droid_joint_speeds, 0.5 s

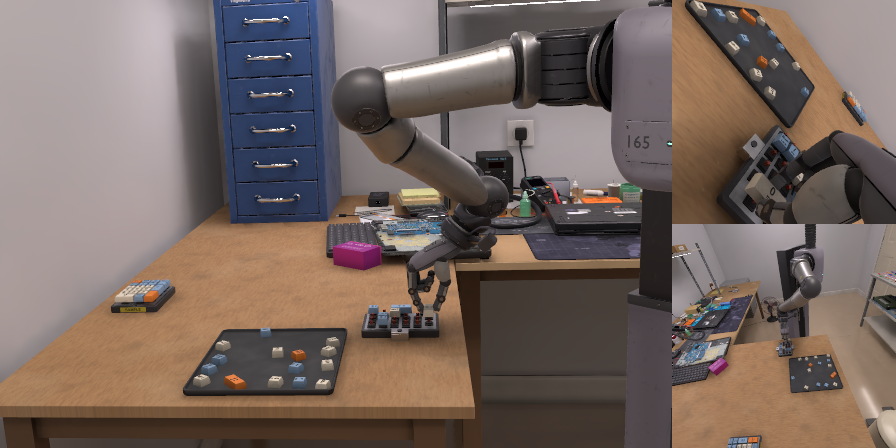R joints 88 40 -35 137 -22 89 31, 111 -390 49, 0 0 -100, 65 -76 0, 5, tips 13 26 104, 13 51 105, 6 37 59, -8 34 52. Torso joints 806. Base. Camera 1040 461 464, -64 -74 -21, -75 66 -5

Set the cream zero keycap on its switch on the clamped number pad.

[-0.06, 0.04, 0.08, -0.07, 0.02, -0.02, -0.02, 1.00, 0.000, 0.000, 0.000, 0.000, 0.000, 0.000, 0.000, 0.000, 0.000, 0.000, 0.000, 0.000, 0.000, 0.000, 0.000, 0.000]
